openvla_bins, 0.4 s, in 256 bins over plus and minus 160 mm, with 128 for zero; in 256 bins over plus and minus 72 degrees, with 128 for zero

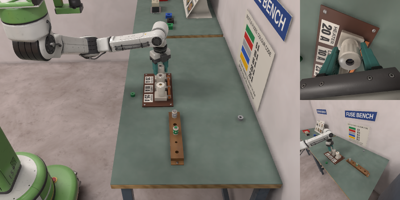R 55 -152 1407, 4 76 65, 87 -34 35, 48. Base. Camera 871, -4 -76 -65

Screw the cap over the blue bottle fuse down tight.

127 128 128 128 126 127 87 128 128 128
